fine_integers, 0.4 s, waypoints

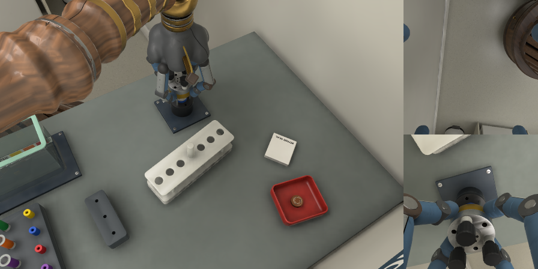R 623 -123 104, 0 -1 -100, -90 45 0, 52, tips 0 -35 178, 36 0 178, 0 36 178, -35 0 178. L 467 357 109, 0 0 -100, 0 -100 0, 195, tips 0 110 179, 110 0 179, 0 -110 179, -110 0 179. Base. Camera 688 -595 688, -1 50 -86, 100 6 2
62301,-12253,10368,16509,-26654,59,5163,0,-3514,17783,3612,-3,17776,-8,3609,17802,-3514,-27,17809,46746,35709,10929,31369,0,1,19540,0,10975,17883,10985,0,17878,-1,-10982,17879,-10983,0,17879,0,0,0

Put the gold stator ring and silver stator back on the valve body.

62423,-12242,10238,16533,-26696,79,3709,0,-1682,16895,1007,4,16542,-6,899,16483,-841,-21,16496,46748,35692,10935,31375,1,15,19540,0,10976,17883,10985,0,17878,-1,-10982,17880,-10983,0,17879,-1,4,1
